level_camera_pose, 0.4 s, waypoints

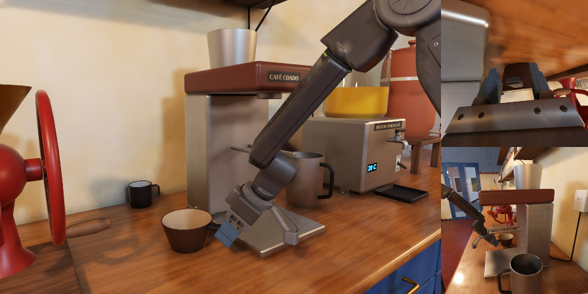R 18 280 570, -52 82 23, -40 0 -92, 49. Camera 333, 0 16 99, 100 1 0
R505570393448582523460500408049

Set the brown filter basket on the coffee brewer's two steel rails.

R504571393447582523460500408002
